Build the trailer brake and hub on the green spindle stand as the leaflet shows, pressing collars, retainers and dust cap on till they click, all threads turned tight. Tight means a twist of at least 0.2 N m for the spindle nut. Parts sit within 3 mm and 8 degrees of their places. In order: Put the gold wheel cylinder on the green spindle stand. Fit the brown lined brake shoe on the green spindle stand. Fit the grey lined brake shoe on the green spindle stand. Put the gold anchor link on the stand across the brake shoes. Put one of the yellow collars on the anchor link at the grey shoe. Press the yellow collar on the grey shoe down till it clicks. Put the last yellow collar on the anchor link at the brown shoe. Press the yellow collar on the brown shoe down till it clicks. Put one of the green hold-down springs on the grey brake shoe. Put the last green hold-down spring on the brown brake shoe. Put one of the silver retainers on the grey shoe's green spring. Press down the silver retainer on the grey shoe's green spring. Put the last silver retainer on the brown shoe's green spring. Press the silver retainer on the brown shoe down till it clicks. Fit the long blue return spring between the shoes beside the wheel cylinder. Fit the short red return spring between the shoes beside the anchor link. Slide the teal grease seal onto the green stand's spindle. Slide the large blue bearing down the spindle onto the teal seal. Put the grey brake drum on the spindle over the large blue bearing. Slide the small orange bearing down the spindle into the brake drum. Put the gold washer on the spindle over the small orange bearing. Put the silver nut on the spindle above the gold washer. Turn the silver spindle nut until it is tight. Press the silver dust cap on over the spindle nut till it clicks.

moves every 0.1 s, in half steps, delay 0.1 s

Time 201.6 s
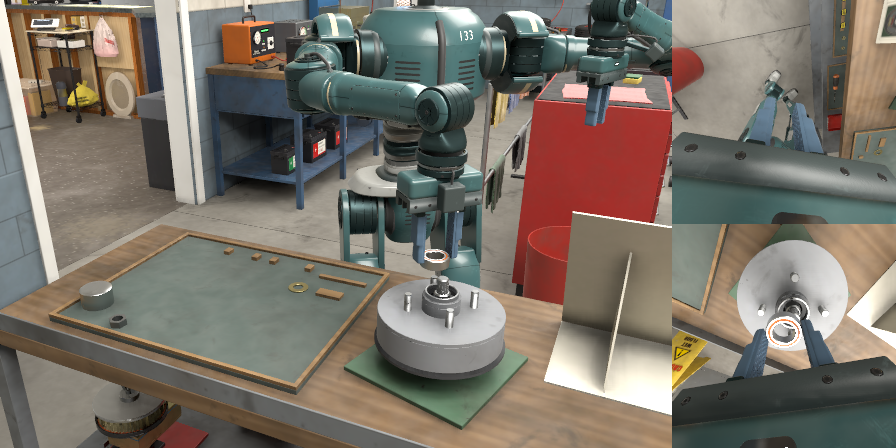C523 R539598452500600501594500533042e489546511 L627572548500600500426500432022e682543592

R510524497
hold
hold
hold
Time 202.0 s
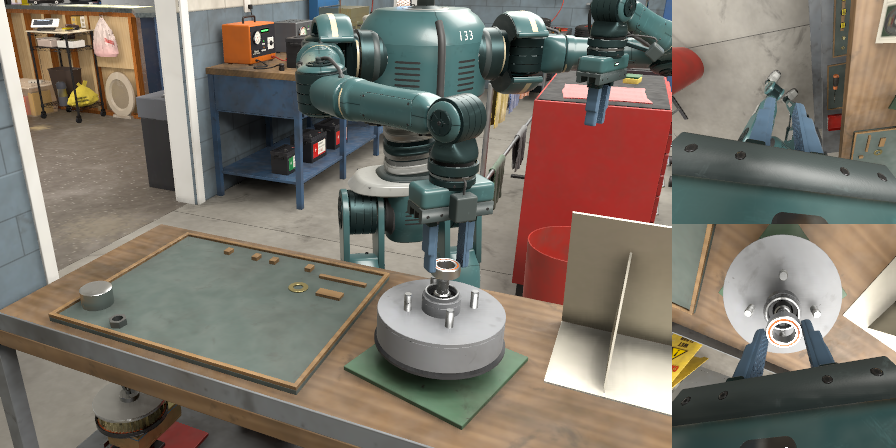C523 R541601452500600501594500533042e494548511 L626572548500600500426500432022e682543592

R498508504
R497516508500498500500
R497518508
R498518502
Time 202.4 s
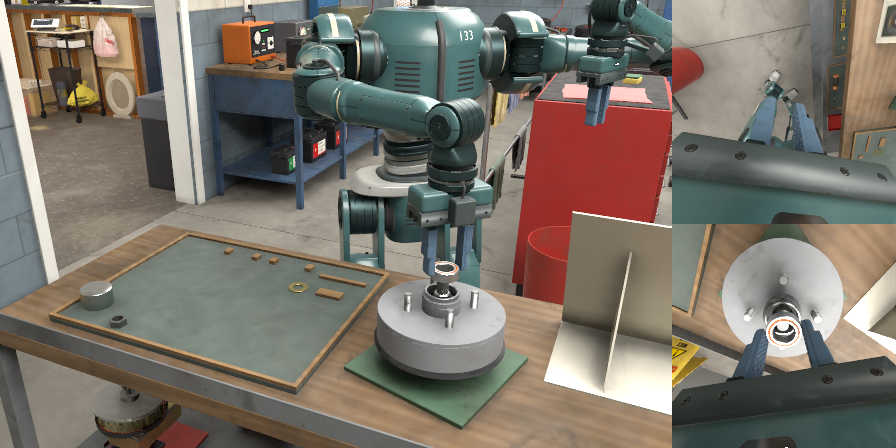C523 R541604453500600500594500534042e493549511 L627572548500600500426500432022e682543592

R500528500
R500534500
R500532500
R498524500
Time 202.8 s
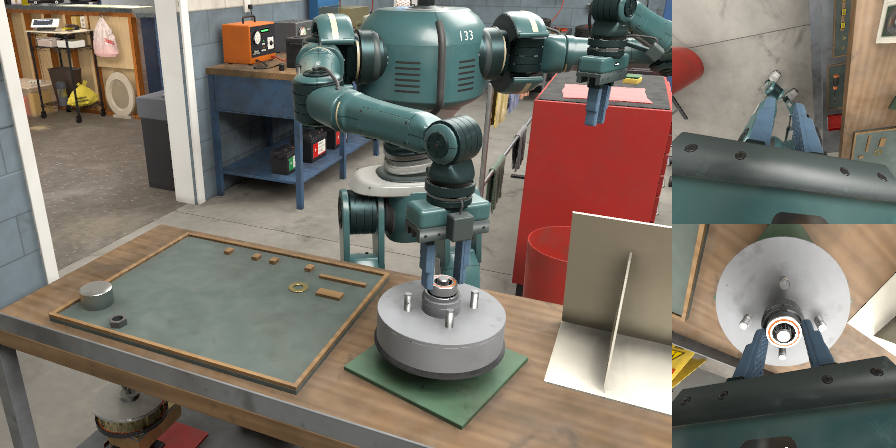C523 R540610453500600500594500534042e492552511 L627572548500600500426500432022e682543592

R500516502
hold
hold
R500506502502500500513
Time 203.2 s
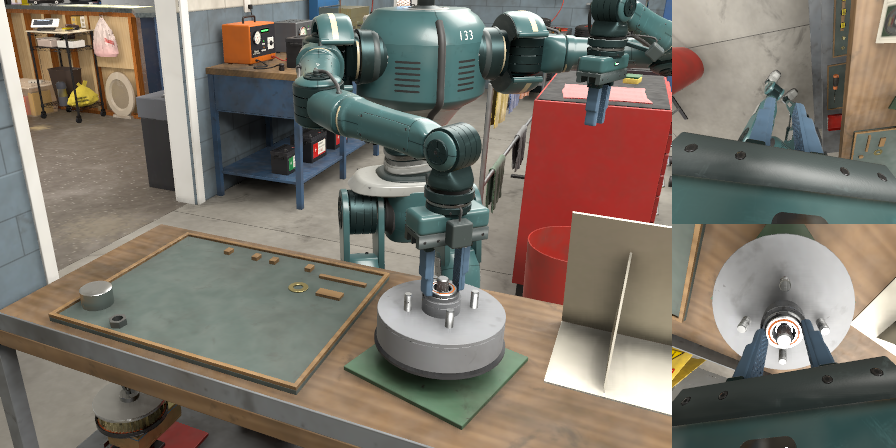C523 R540612453500600500594500534042e492553511 L627572548500600500426500432022e682543592

hold
hold
hold
R492500499
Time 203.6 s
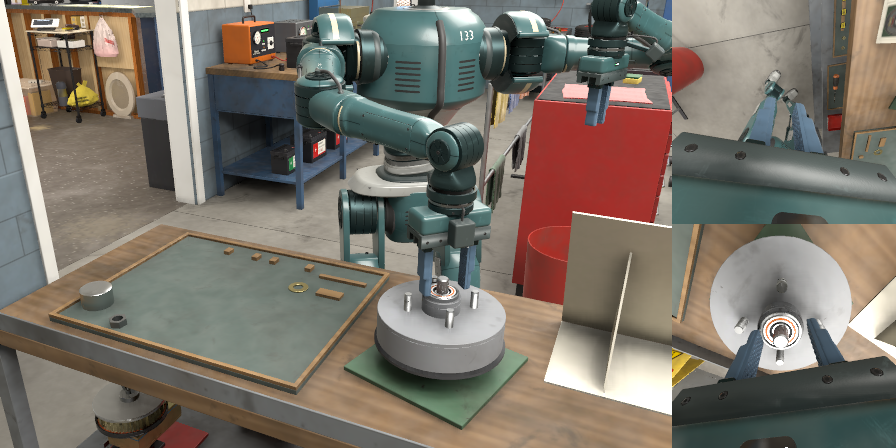C523 R541612453500600500594500534055e493553511 L627572548500600500426500432022e682543592

R490476503
R487452510500504500496
R475462529500524500500
R459490545500548500500
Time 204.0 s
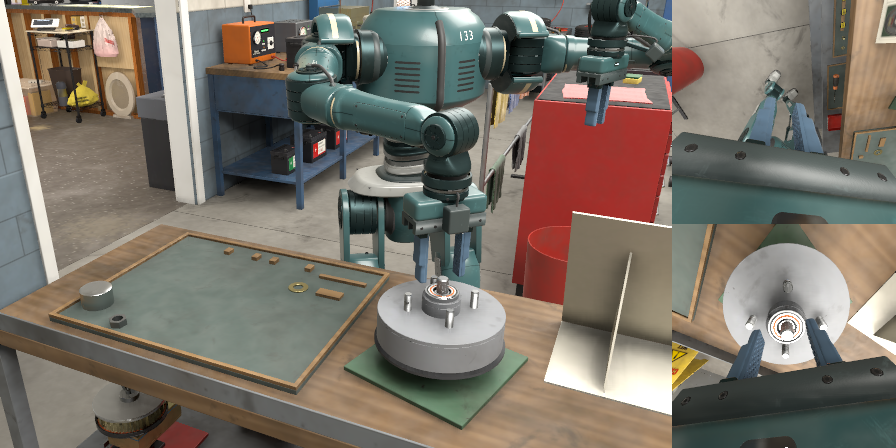C523 R539605455500600500595500531051e490550511 L627572548500600500426500432022e682543592

R446518556502560500500
R439532563502564498500
R437538568500564498500
R437540568502564500500
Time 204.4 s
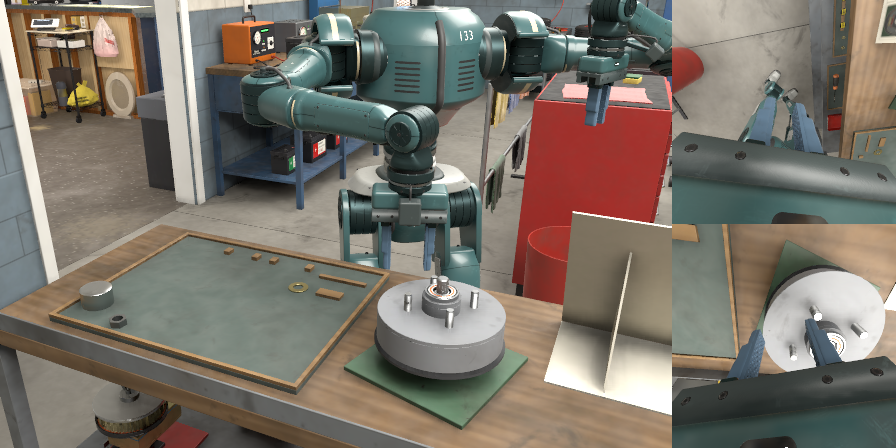C523 R526610468500600500599500486051e470552514 L627572548500600500426500432022e682543592

R437540568502564500500
R437540566502564500500
R437540566502564500500
R437540566502564500500e433504550
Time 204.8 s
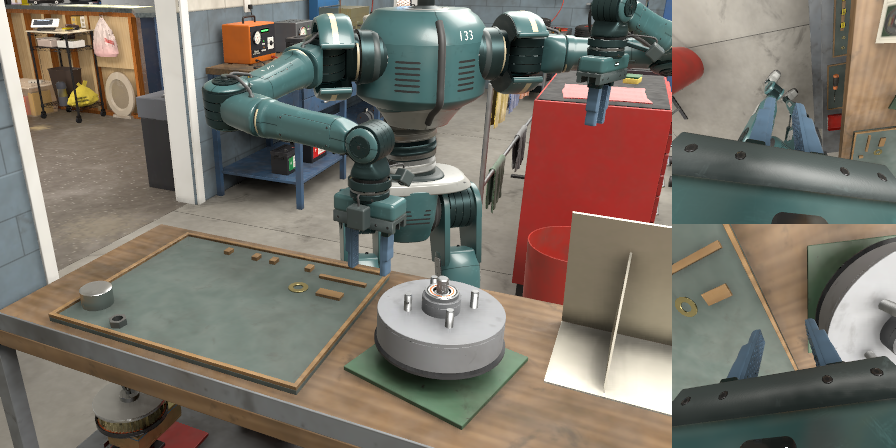C523 R512618482501600500581500441051e452556523 L627572548500600500426500432022e682543592

R437538566502564500500
R437538566500564500500
R437540566502564500500
R437538566502564500500
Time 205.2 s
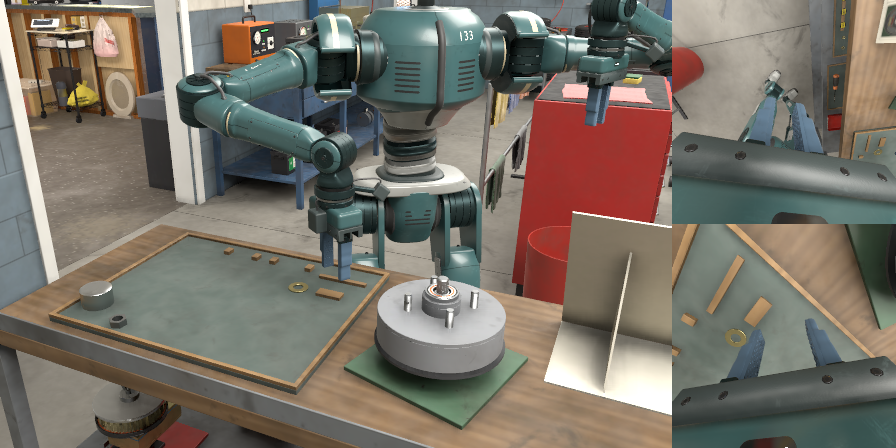C523 R498627497501600499544499410051e437558536 L627572548500600500426500432022e682543592

R439536563500562502500
R442536561500558502500
R457536543502542500500
R475532525502526500500
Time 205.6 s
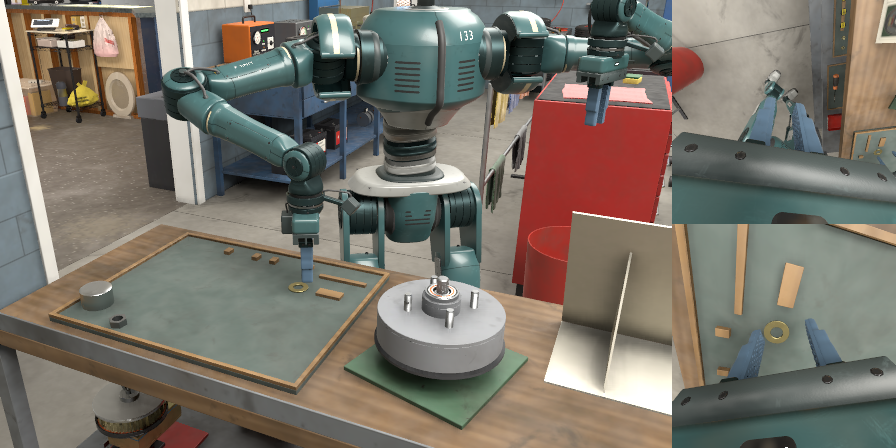C523 R485635510500600499500499400051e427557550 L627572548500600500426500432022e682543592

R489520511
R498506504500502500500
hold
hold
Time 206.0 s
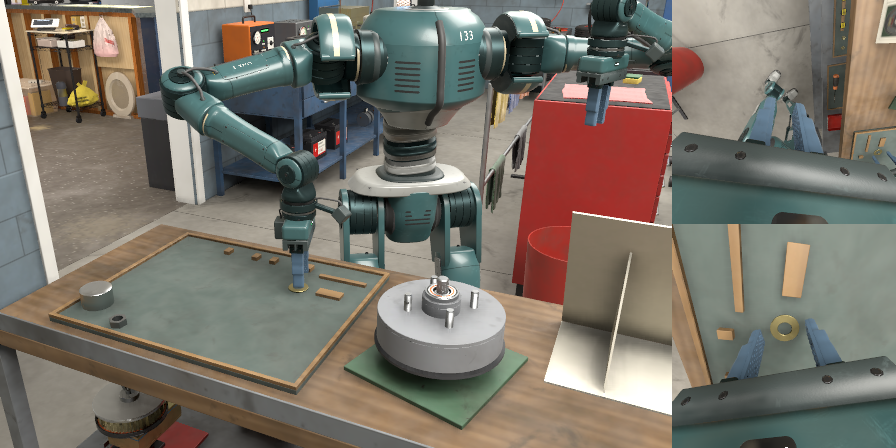C523 R483639513500600500492500400051e425557553 L627572548500600500426500432022e682543592

R494514499
R490526499
R492526501
R498520500
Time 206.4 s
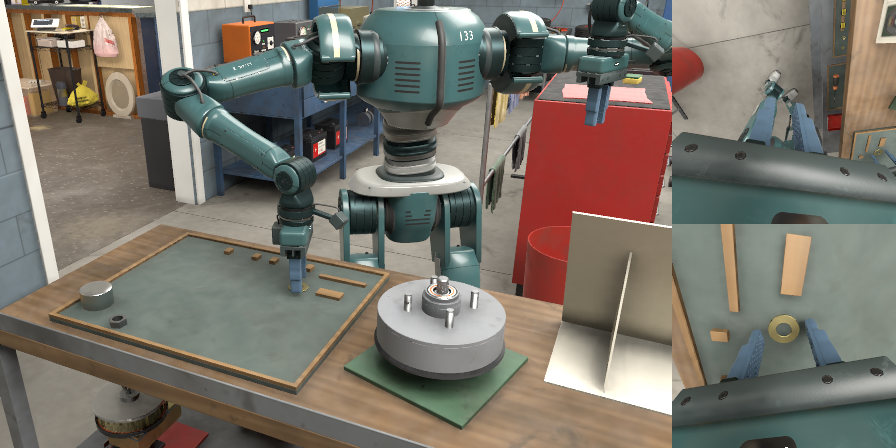C523 R482642513500600500492500400051e425558553 L627572548500600500426500432022e682543592

R500512500
hold
hold
R500504500500500500460
R500504500498500500460
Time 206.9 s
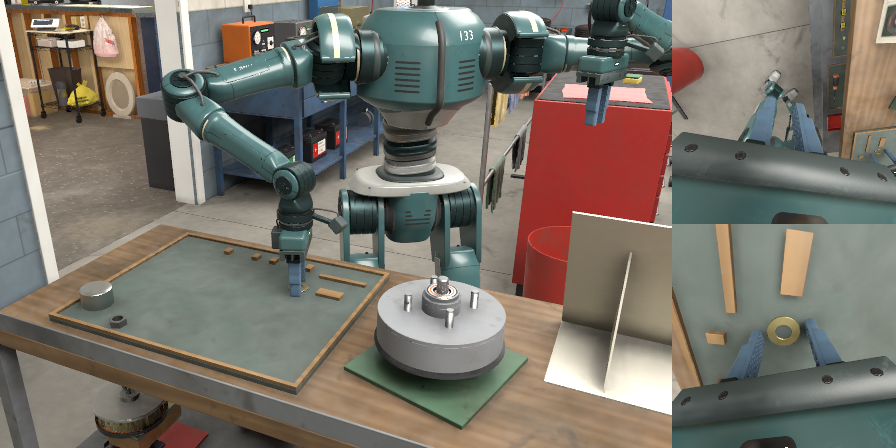C523 R482644513500600500492500400051e425559553 L627572548500600500426500432022e682543592

R500504500498500500460
R500504496498500500462
R501502494
R509484489
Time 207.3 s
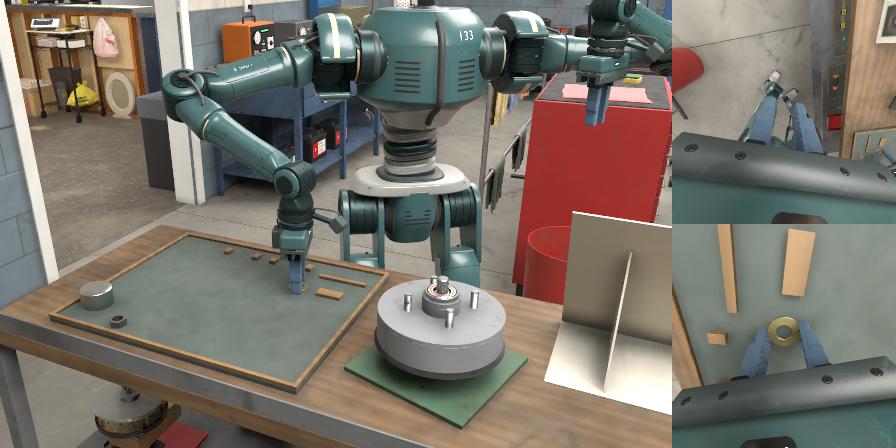C523 R482644513500600500492500400035e425559553 L627572548500600500426500432022e682543592

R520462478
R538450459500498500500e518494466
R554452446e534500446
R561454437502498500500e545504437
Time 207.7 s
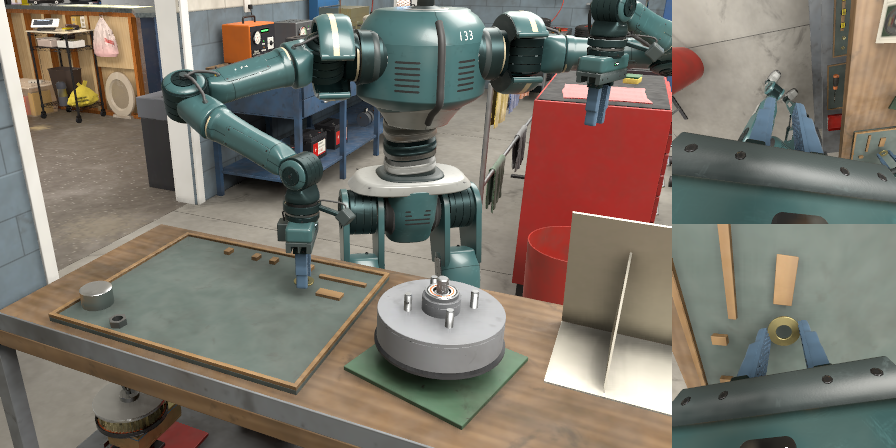C523 R486637508500600500493500400035e427558549 L626572548500600500426500432022e682543592

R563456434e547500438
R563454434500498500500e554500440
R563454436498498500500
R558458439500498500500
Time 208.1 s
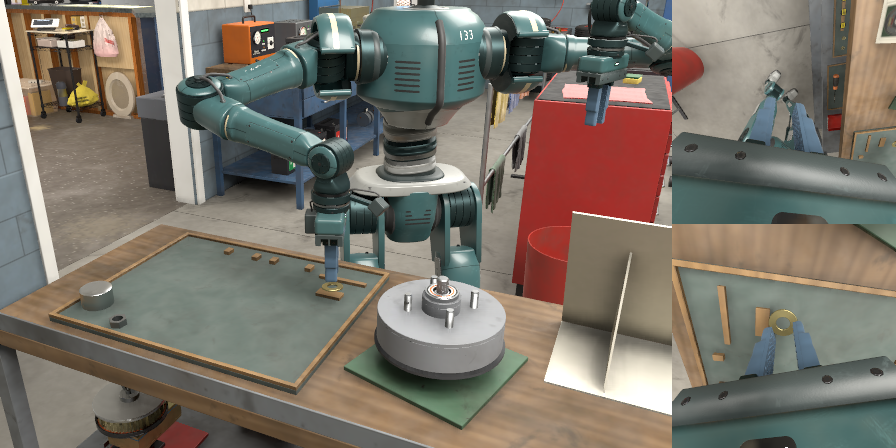C523 R500627494499600501494501400019e438559535 L627572548500600500426500432022e682543592

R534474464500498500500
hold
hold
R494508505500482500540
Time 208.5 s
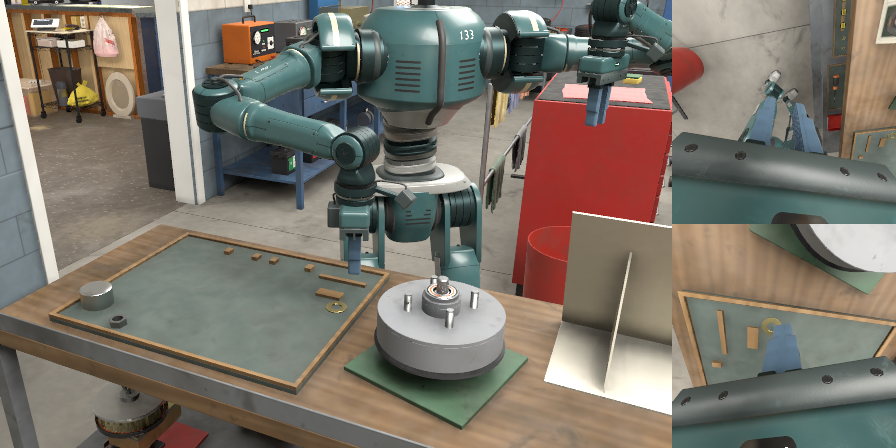C523 R508621486499600501496501400000e446558528 L627572548500600500426500432022e682543592

R493516509500464500540
R489522513500450500540
R486526516500442500540
R484528518498438500535
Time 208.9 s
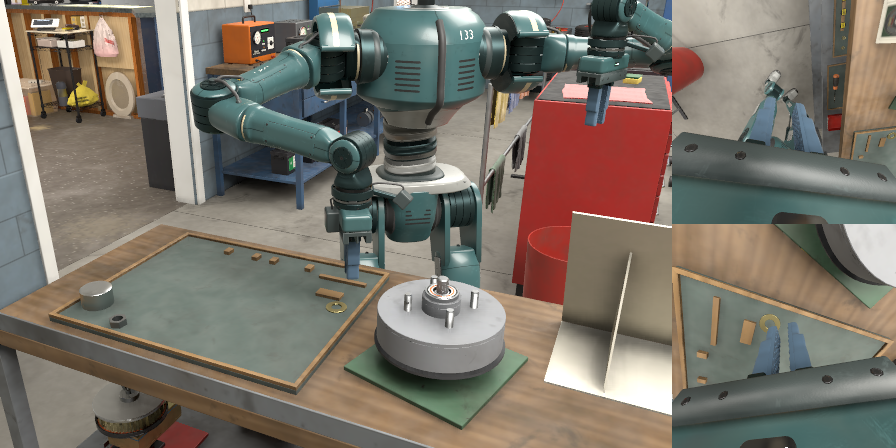C523 R507624487499600501520501402016e445559529 L627572548500600500426500432022e682543592

R484528518498436500500
R484528516500436500500
R486528516500438500500
R486526516500438498500
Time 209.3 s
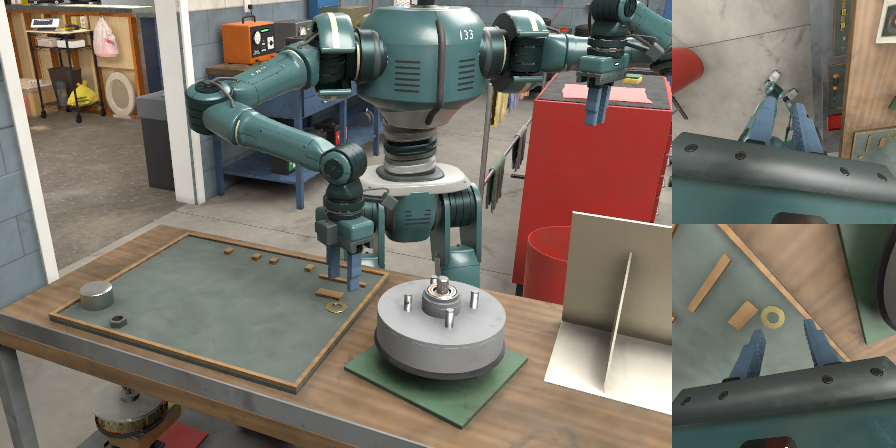C523 R503630491499600500563500422051e442560532 L627572548500600500426500432022e682543592

R488526515500442498500
R491528513500458500500e494498505
R493528507500476500500
R496516500500490500500
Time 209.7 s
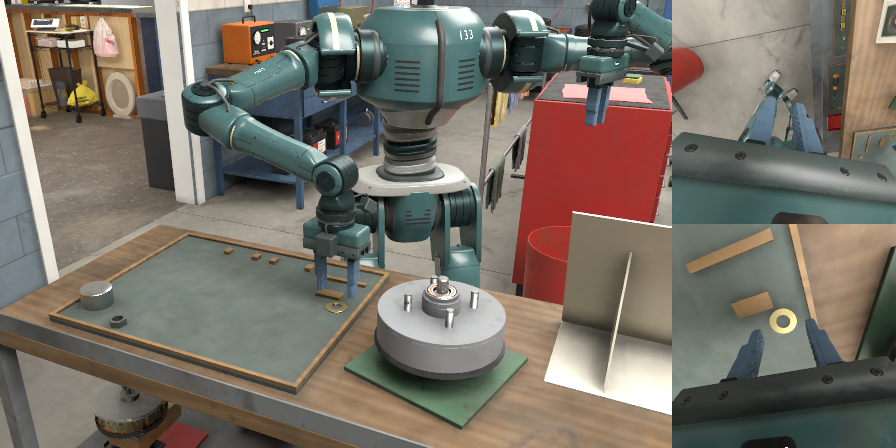C523 R501636495500600500589500454051e439561534 L626572548500600500426500432022e682543592

hold
hold
R502514500500500500494
R504528498
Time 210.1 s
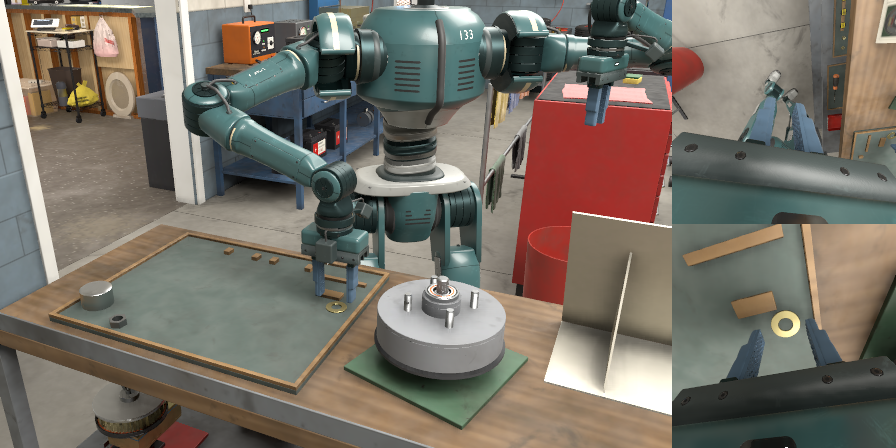C523 R500638495500600500591500458051e439561534 L627572548500600500426500432022e682543592

R502530498498500500500
R500522500
hold
R500506500
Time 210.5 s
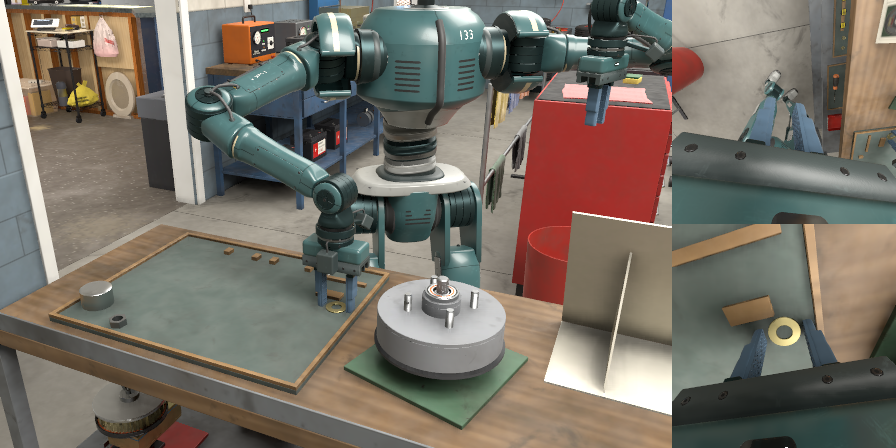C523 R500644494500600499591500458046e441563534 L627572548500600500426500432022e682543592

hold
R500506500500500500500
R500506500500500500460
R502506500500500500460
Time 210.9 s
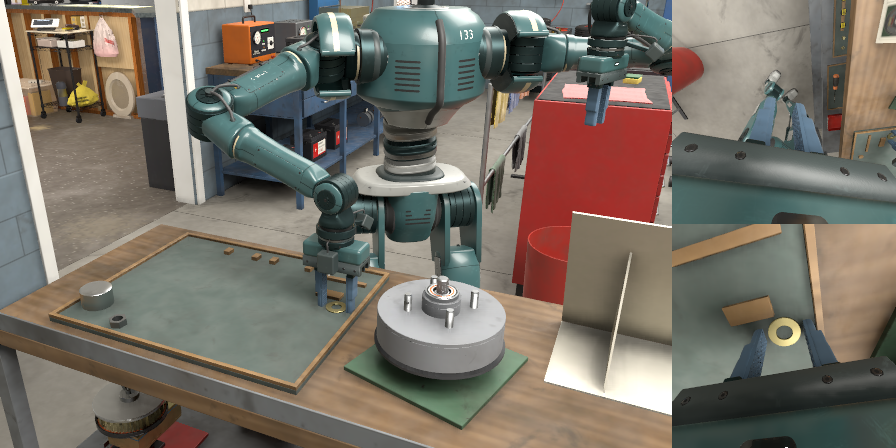C523 R500644494499600499591500458046e441563534 L627572548500600500426500432022e682543592

R502508500500500498460
R502508500
R502506500
R502494500
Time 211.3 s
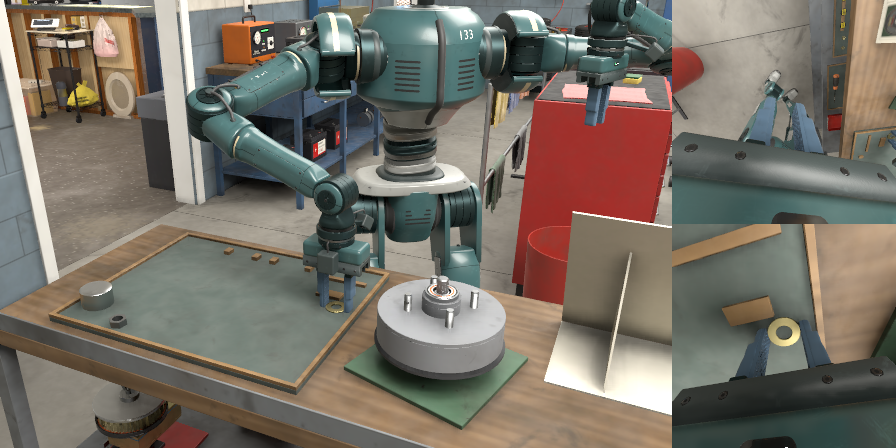C523 R501644494499600500591500458038e441564534 L627572548500600500426500432022e682543592

R500478500
R498466500
R500468502
R502480500
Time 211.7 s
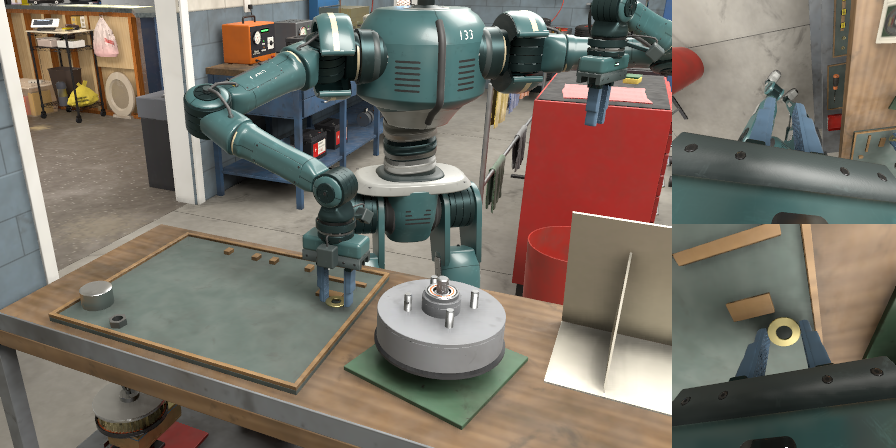C523 R500640494500600499591500458038e440562534 L627572548500600500426500432022e682543592

hold
hold
hold
R504476496
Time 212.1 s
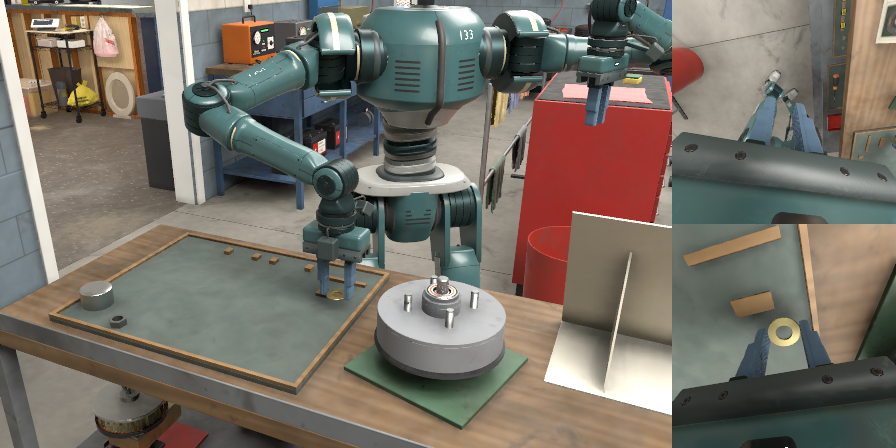C523 R501637494500600499591500458038e440561534 L627572548500600500426500432022e682543592

R509452489
R522446477
R532452466502498500500
R539458457502496500500
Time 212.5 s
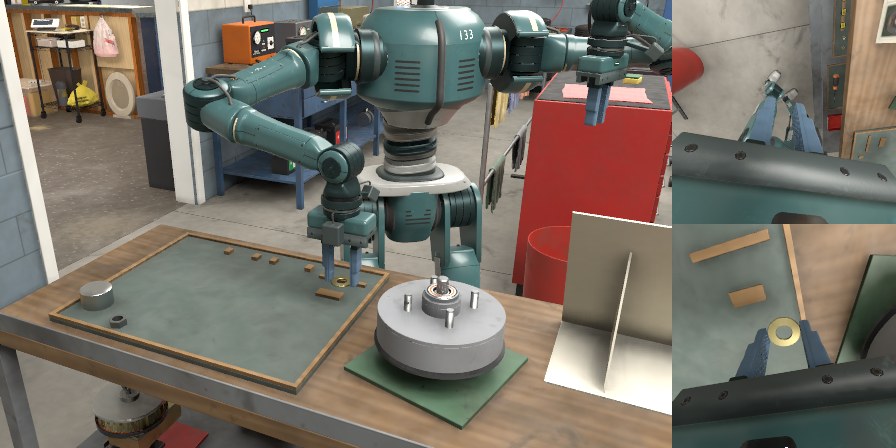C523 R504628491500600499591500458038e441559533 L626572548500600500426500432022e682543592

R543464455500496500500
R543466455
R543466455500498500500
R543464455500498500500
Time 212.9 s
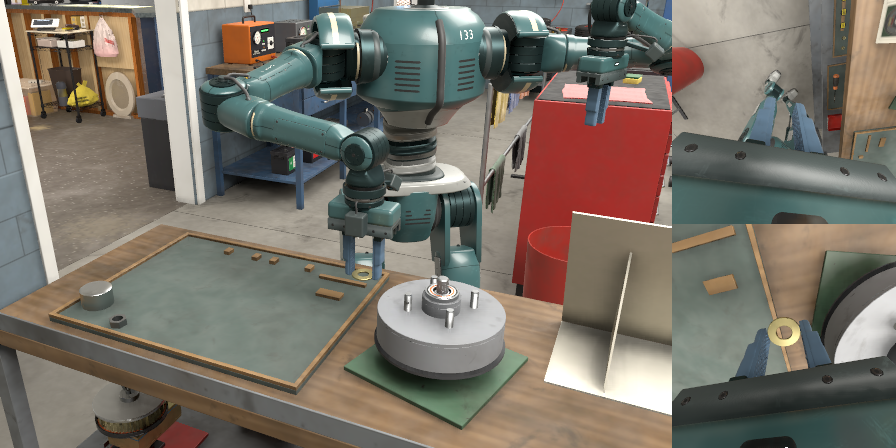C523 R513620481500600500592500460038e450557525 L627572548500600500426500432022e682543592

R543466455498496500500
R543466455
R541466455500498500500
R543466455500498500500
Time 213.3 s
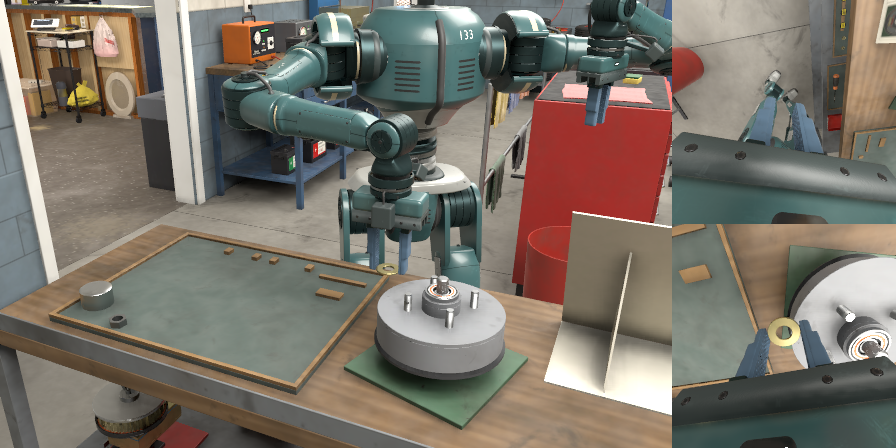C523 R523612471500600500593500462038e461555518 L627572548500600500426500432022e682543592

R543466455
R543464455500498500500
R541466455500496500500
R543470453
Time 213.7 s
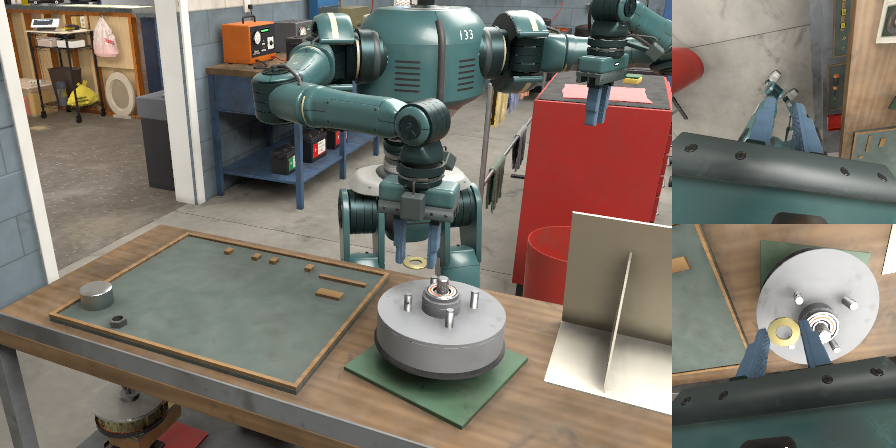C523 R532604461500600501593501464038e475551513 L627572548500600500426500432022e682543592

R541476455498498502500
R529500469498498502500
R514526484
R503524494
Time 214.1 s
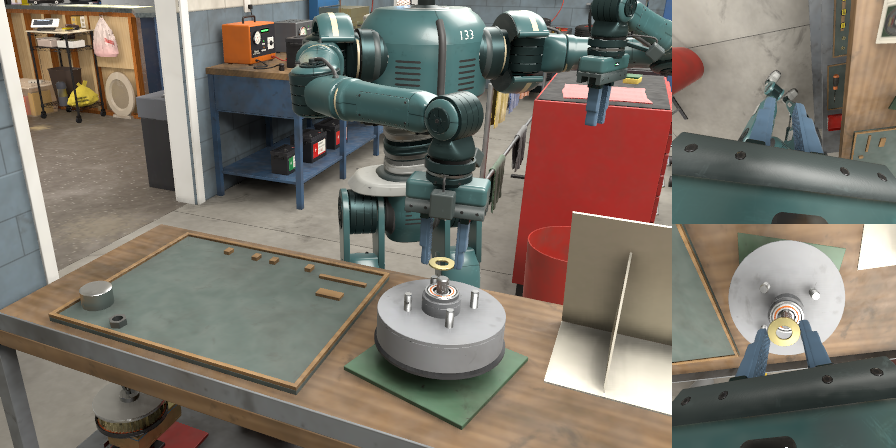C523 R540602453499600501594502466038e491548511 L627572548500600500426500432022e682543592

R500510498
hold
hold
R500506502
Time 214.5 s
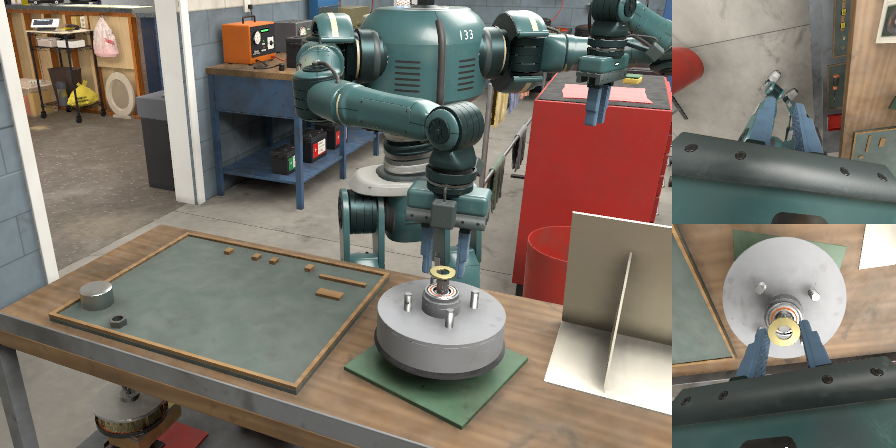C523 R540604453499600500594501466038e493550511 L627572548500600500426500432022e682543592

R502512504500500498500
R502514502
R500514500
R500516500
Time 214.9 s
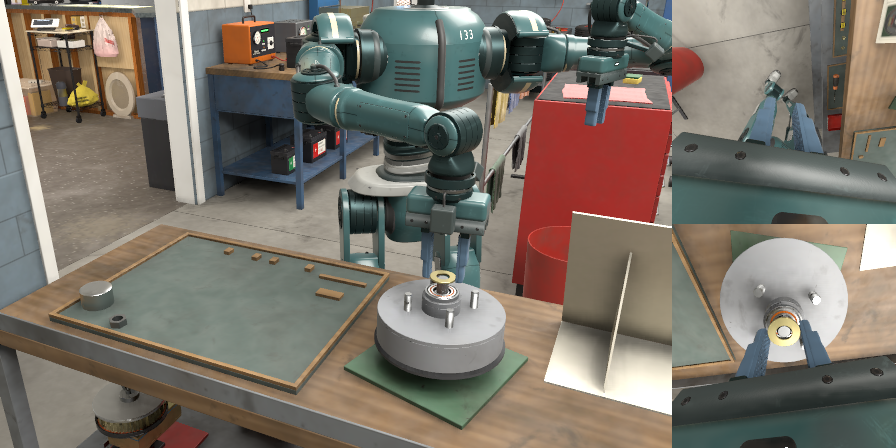C523 R540607453500600500594500466038e492551511 L627572548500600500426500432022e682543592

R500518502
R500518502
R500516500
R500510500
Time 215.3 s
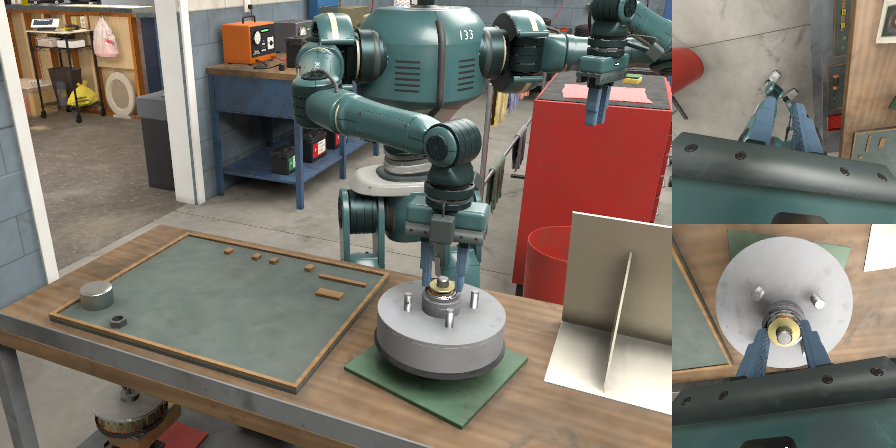C523 R540611453500600500594500466038e492553511 L627572548500600500426500432022e682543592

hold
hold
R500500500500500500513
hold
hold
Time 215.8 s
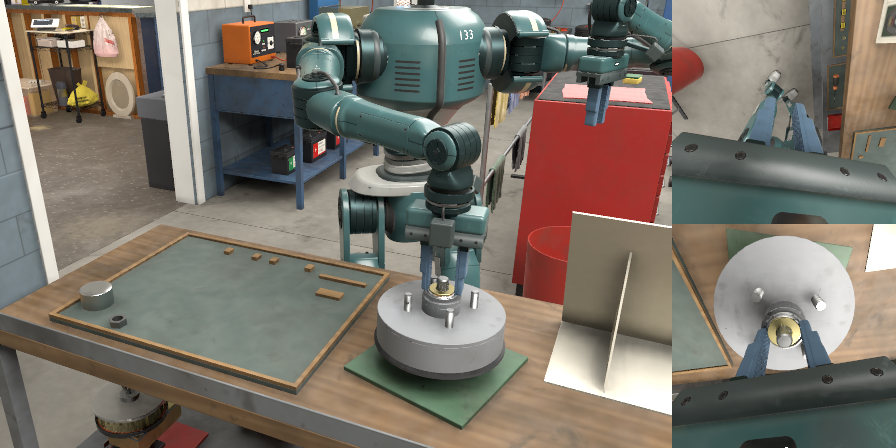C523 R540611453500600500594500466038e492553511 L627572548500600500426500432022e682543592

hold
R500496500
R496472500
R484450504500500500488
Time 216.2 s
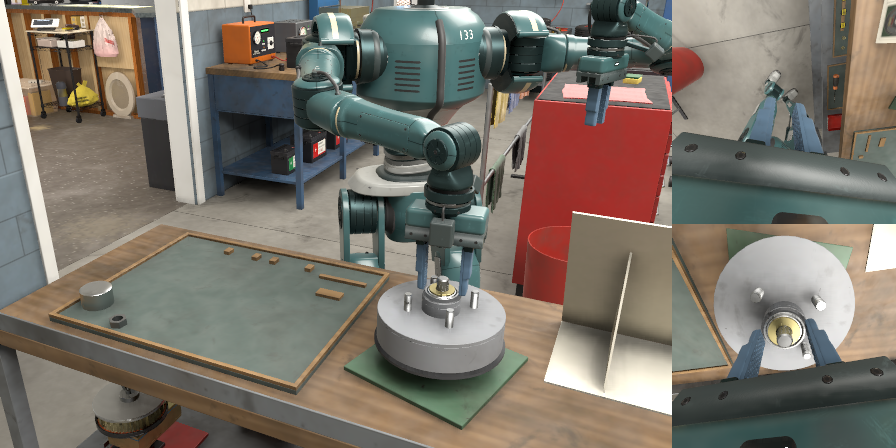C523 R540611453500600500594500466051e492553511 L627572548500600500426500432022e682543592

R453460509500502500500
R419484515502504500500
R404506519502506500500
R402520519500506500500
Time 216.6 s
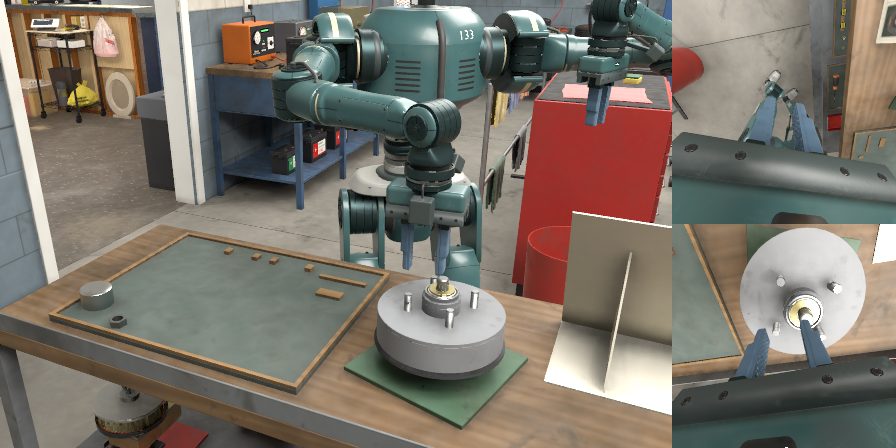C523 R530604455500600500594501465039e481550512 L627572548500600500426500432022e682543592

R402524519500504500500
R402524521500504500500e417502532
R402524521500506500500
R402524519500506500500
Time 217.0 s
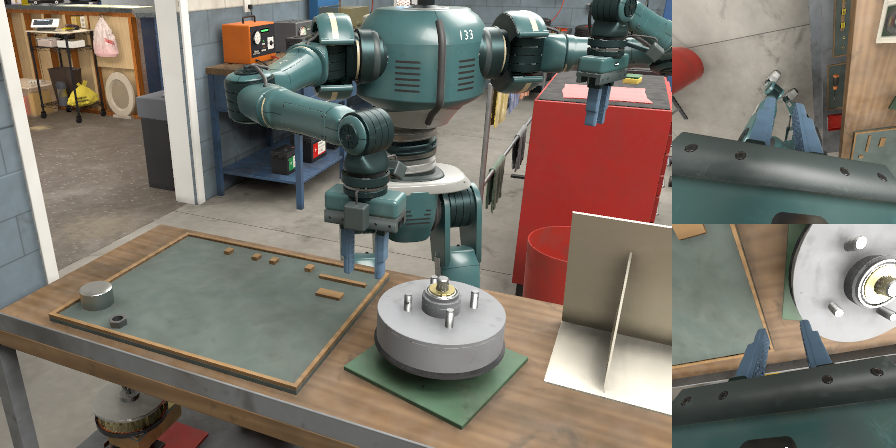C523 R509608460500600500592500461039e461552518 L627572548500600500426500432022e682543592

R402524519502504500500
R402524519502504500500
R402524519500504500500
R402524519500504500500
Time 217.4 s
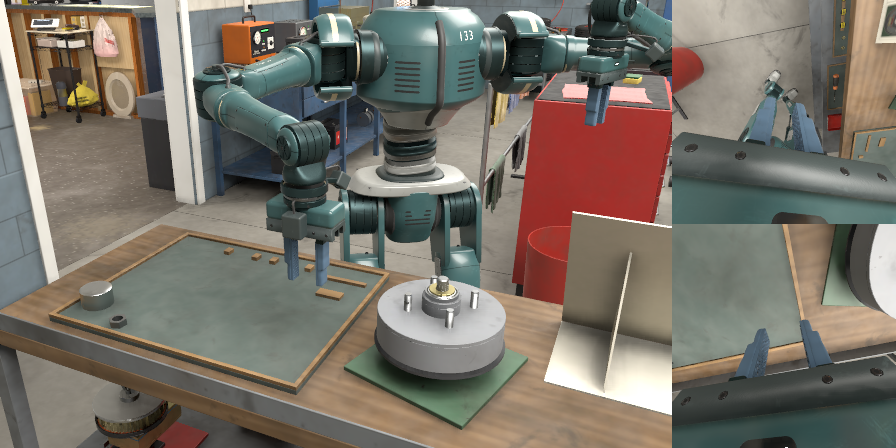C523 R487614464500600501590500457039e446553527 L627572548500600500426500432022e682543592

R402524519500506502500
R402524519500506502500
R402524519500504500500
R400524519500504500500
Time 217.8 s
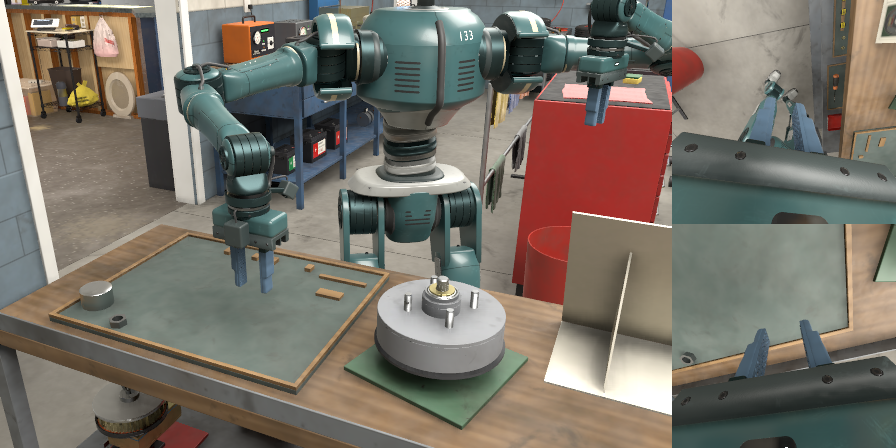C523 R465619468500600501589500454039e436554537 L627572548500600500426500432022e682543592

R400524519500506500500
R402524519498506500500
R402524519498504502500
R402524519500504502500
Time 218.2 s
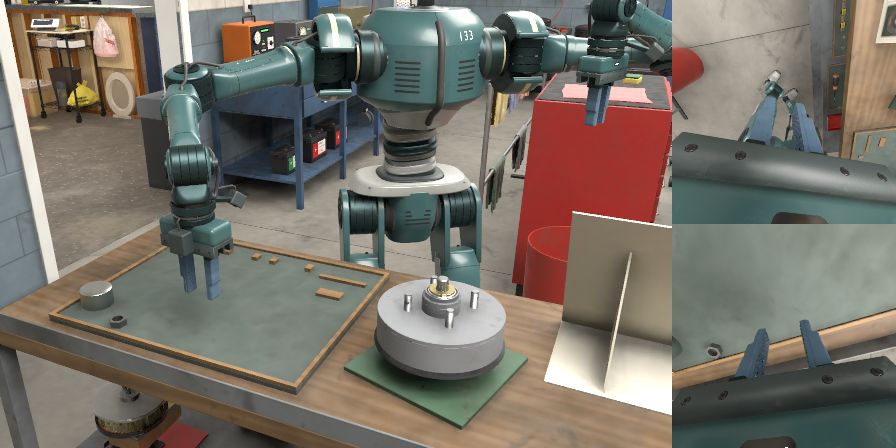C523 R443625472501600500587500451039e429554545 L627572548500600500426500432022e682543592

R402522519500506500500
R402524521
R404522521500504502500
R411522518500504502500
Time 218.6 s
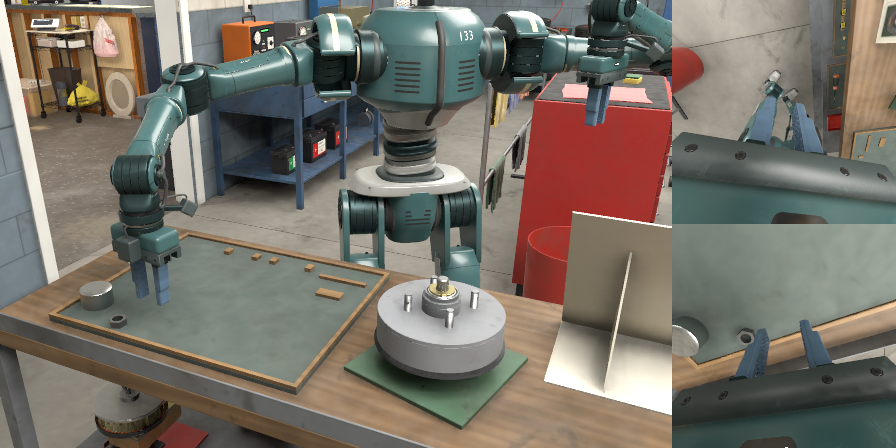C523 R421630477501600500585500448039e427555549 L627572548500600500426500432022e682543592

R435526513500504500500
R460526506
R482516502
hold
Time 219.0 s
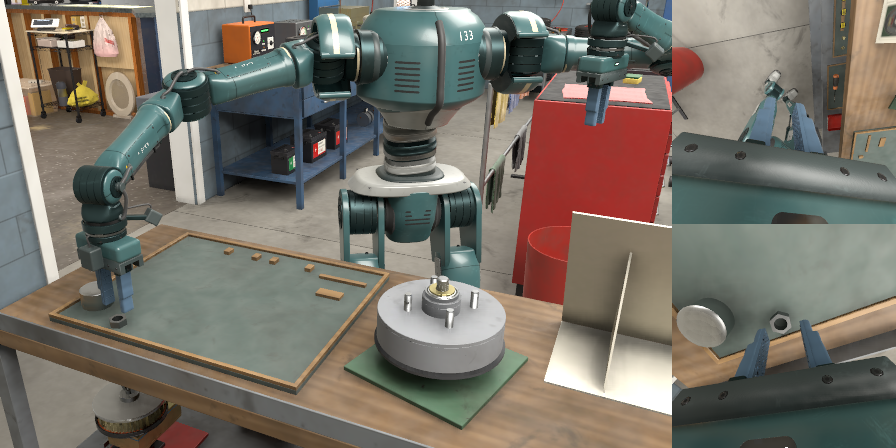C523 R407636479501600500584499445039e428558548 L626572548500600500426500432022e682543592

hold
R500518502498500502500e502496496
R498536504498498504500e504508496
R500536502e507512491
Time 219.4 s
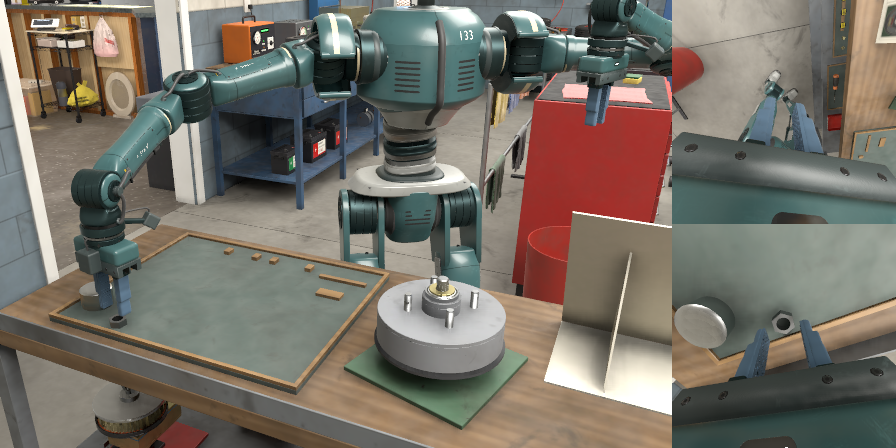C523 R406638480500600500584500445039e428558547 L627572548500600500426500432022e682543592

R500526502e505514493
R500512498e504506496
R500504500
hold
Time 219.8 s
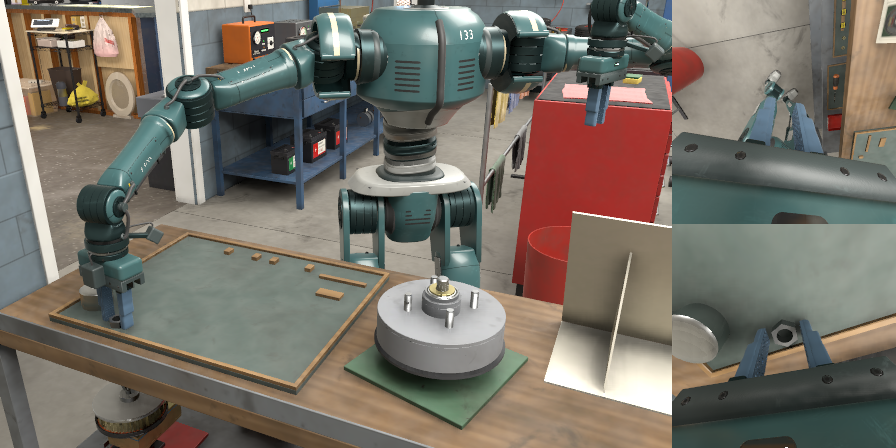C523 R406644480499600500584501446039e429560546 L627572548500600500426500432022e682543592

hold
R500500500500500500461
hold
hold
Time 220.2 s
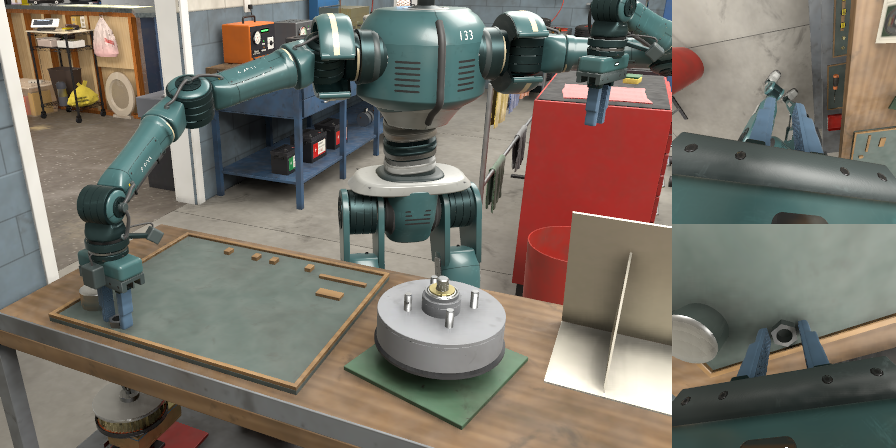C523 R406644480499600500584501446031e429560546 L627572548500600500426500432022e682543592

hold
R502496500500498500500
R512480499500490500500
R526466495500480500500
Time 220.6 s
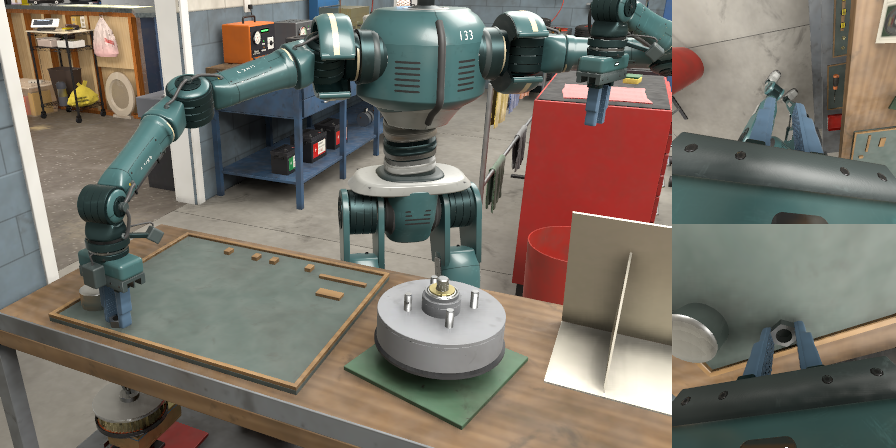C523 R407643480499600500585501448026e429560546 L626572548500600500426500432022e682543592

R549466490500460500500
R569474484500444500500
R579478483502436500500
R579478483502436500500
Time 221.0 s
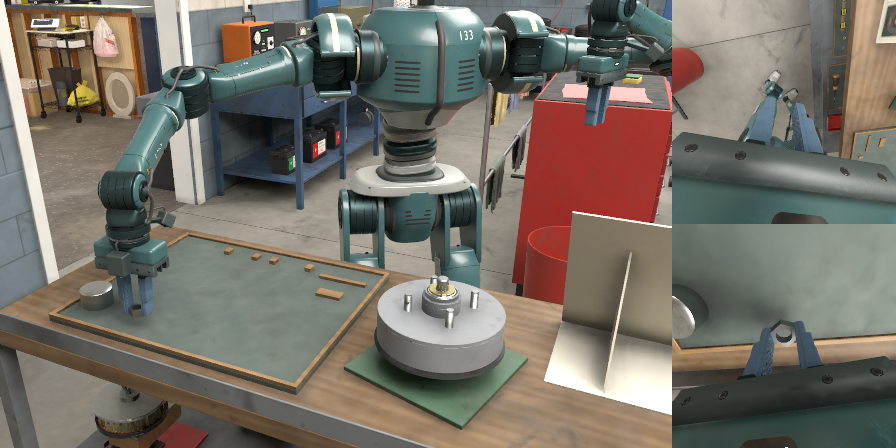C523 R418636477499600499598501479026e427556549 L627572548500600500426500432022e682543592

R579478485502436500500
R579478485500436498500
R579480483500436498500
R579480483500436500500
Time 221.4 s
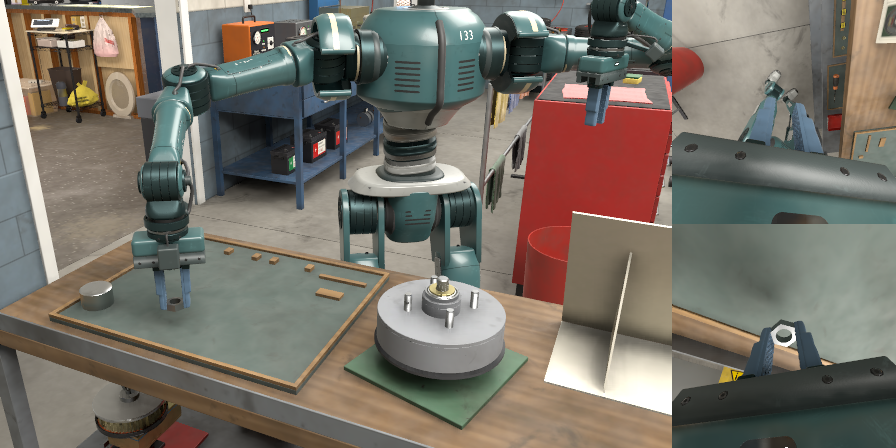C523 R436631474500600499596501528026e428555547 L627572548500600500426500432022e682543592

R579478483502436500500
R579478485502436500500
R579478485500436500500
R579478483500436500500
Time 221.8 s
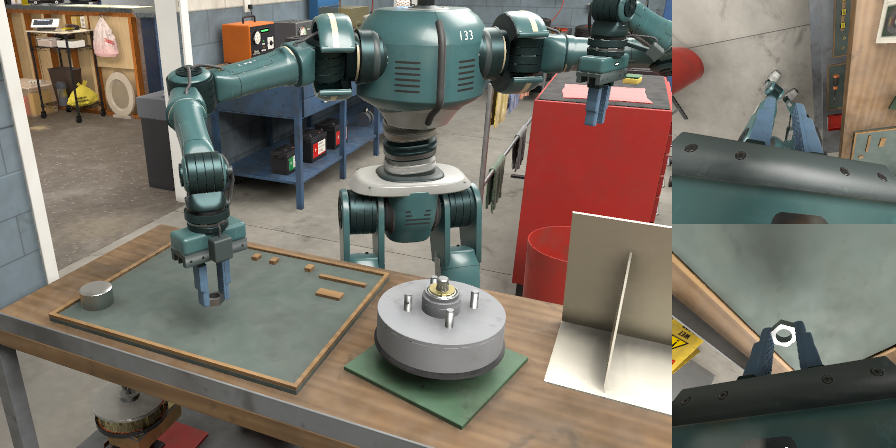C523 R453626471500600500571500571026e431555542 L627572548500600500426500432022e682543592

R577478483500436500500
R577478483500436500500
R577480485500436500500e532492464
R579478485500436500500
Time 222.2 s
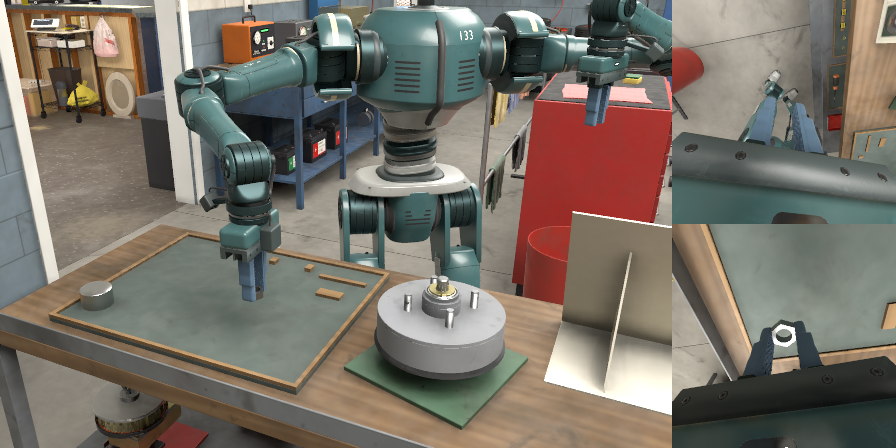C523 R470621467500600500529500596026e437555536 L627572548500600500426500432022e682543592

R579478485500436500500
R579478483500436500500
R577478483500436500500
R577478485500436500500
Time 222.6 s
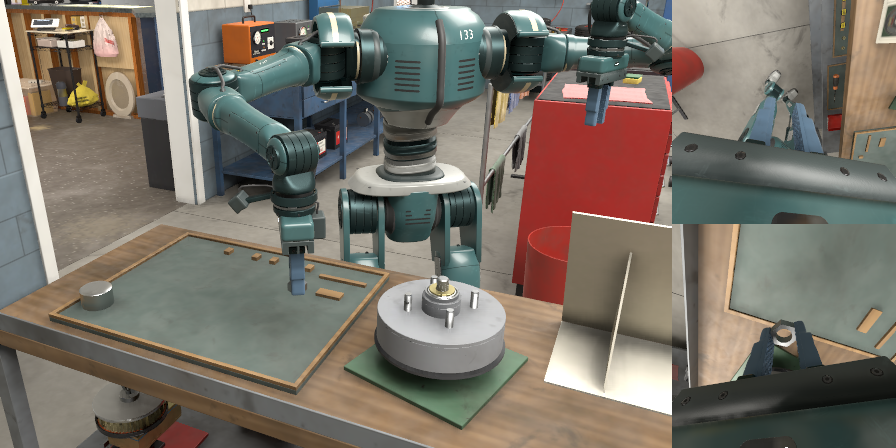C523 R487616464500600500479500598026e445554528 L627572548500600500426500432022e682543592

R577478485500436500500
R577478485500436500500
R579478483500436500500
R579478483500436500500
